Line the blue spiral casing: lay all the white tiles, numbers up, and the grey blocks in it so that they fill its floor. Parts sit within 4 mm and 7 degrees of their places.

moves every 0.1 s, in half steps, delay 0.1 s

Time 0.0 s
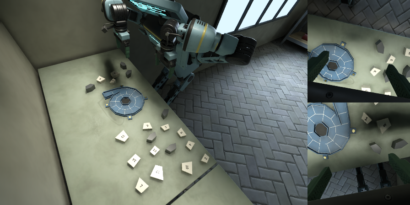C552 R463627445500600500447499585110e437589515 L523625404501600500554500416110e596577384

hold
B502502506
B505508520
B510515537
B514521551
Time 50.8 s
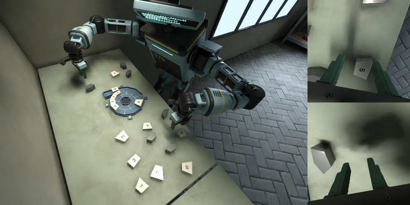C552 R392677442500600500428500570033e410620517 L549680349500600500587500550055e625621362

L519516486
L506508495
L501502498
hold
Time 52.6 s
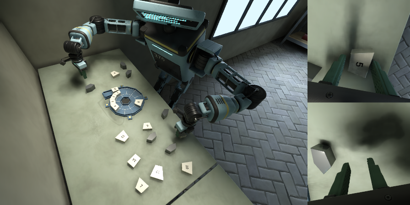C552 R392677442500600500428500570033e410620517 L555690344500600500587500549037e629624364

L500500500500500500463
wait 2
L500492500
L502478501
L499456502e504484501
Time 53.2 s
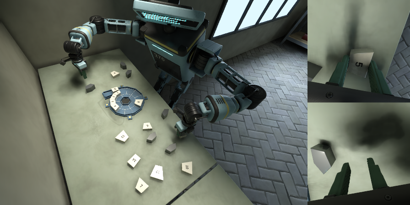C552 R392677442500600500428500570033e410620517 L555687344500600500587500549037e629623364

L496440502500502500500
L486436507500512500500
L468448515500526500500
L436470527498546499500
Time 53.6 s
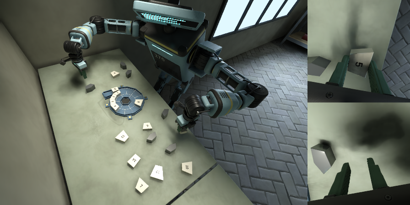C552 R392677442500600500428500570033e410620517 L553676345500600500590500544037e629620364

L408488536498566499500
L390498544500580500500e399480463
L384498547500584500500e388478469
L381498547500586500500e383486476
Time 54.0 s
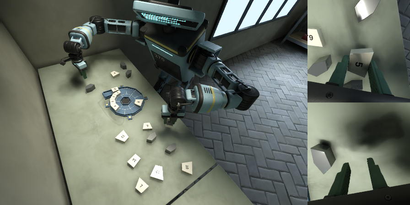C552 R392677442500600500428500570033e410620517 L528674354500600500599500484037e606615355

L380500549500588500500e379490485
L380500549499588502500
L381498547499586502500
L381498547499588502500
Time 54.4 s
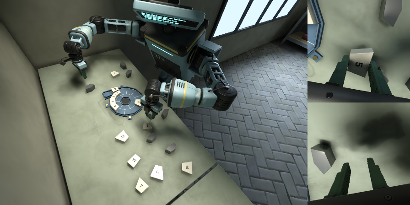C552 R392677442500600500428500570033e410620517 L505674363500600500573500432037e585614353

L381498547499588502500e378500526
L384502547499586502500e384502535
L385508545499586502500e385508545
L398518539499574502500e402512547
